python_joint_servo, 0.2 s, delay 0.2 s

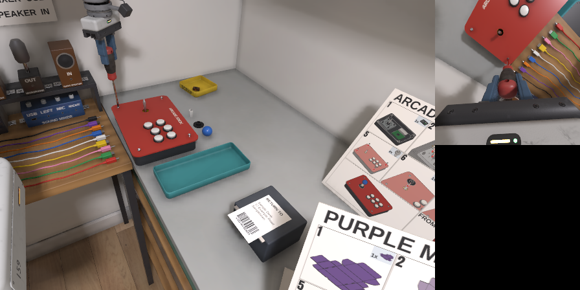R joints -53 41 83 0 56 -82, 430 496 222, 0 1 -100, -71 -71 0, 31. Torso joints 570. Base. Camera 319 -346 554, 40 66 -63, 88 -48 6
arm.servo_j([-0.929, 0.709, 1.450, 0.003, 0.978, -1.429])
arm.gripper.move(0.031)
torso.move(0.570)
base.move(0.000, 0.000, 0.000)

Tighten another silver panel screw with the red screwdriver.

arm.servo_j([-0.927, 0.707, 1.457, 0.000, 0.972, -0.490])
arm.gripper.move(0.022)
